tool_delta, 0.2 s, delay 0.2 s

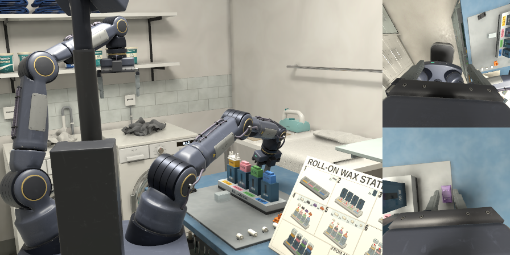R 273 563 1736, -19 90 40, 90 0 45, 34. L -251 164 1451, 0 100 0, 99 0 11, 110. Base. Camera 622, -1 20 98, 100 4 0

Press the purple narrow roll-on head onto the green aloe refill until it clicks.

R489501520 L500500500 B500500500
